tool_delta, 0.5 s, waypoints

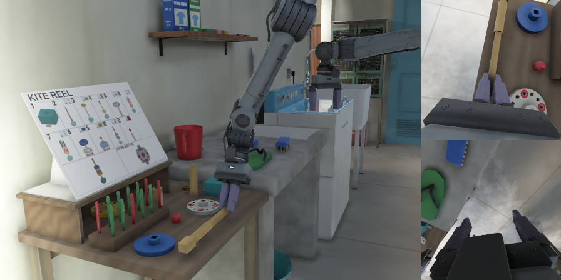R 432 197 1494, 0 100 0, 95 0 31, 94. L 34 406 1025, -23 85 -47, -90 0 44, 13. Base. Camera 1147, -1 21 98, 100 3 0

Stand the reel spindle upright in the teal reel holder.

R499499500 L517499408488489531487 B500500500
